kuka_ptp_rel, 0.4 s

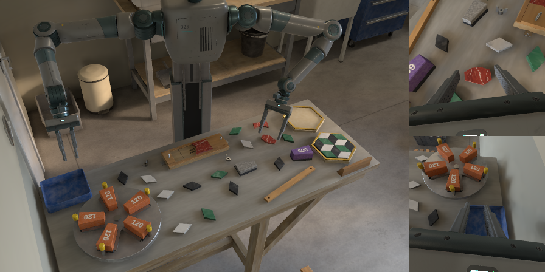R joints 62 91 -79 105 -99 33 7, 579 -596 1063, 63 11 -77, 17 -99 0, 36. L joints 37 82 -89 132 -164 29 46, 396 325 892, 46 -37 -81, -63 -77 0, 91. Torso joints 851. Base. Camera 1793 -266 2235, -72 13 -68, 17 99 1

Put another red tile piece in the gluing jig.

R: PTP_REL {A1 0.03, A2 -0.01, A3 0.03, A4 -0.02, A5 0.05, A6 0.07, A7 -0.04}
L: PTP_REL {A1 -8.05, A2 -1.32, A3 7.86, A4 -1.55, A5 0.57, A6 -0.12, A7 -2.00}
